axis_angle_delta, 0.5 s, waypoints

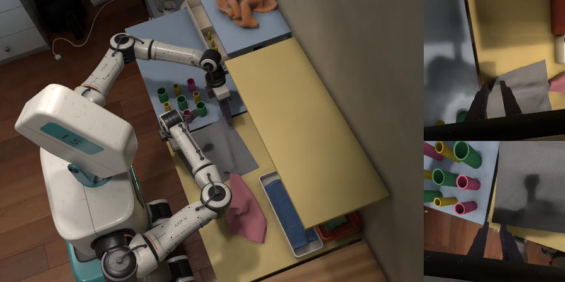R 288 229 45, -7 28 -96, 6 -96 -28, 27. L 509 243 47, 4 -34 -94, 0 -94 34, 29. Base. Camera 267 -600 1515, 9 46 -88, 93 -35 -9

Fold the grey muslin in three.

right position: 1.6 -2.8 2.4; rotation: 0.04 -0.24 0.97 10.3; gripper: 3.1
left position: -0.5 0.6 1.9; rotation: -0.31 -0.47 0.82 10.2; gripper: 3.2
base: 0.0 0.0 0.0
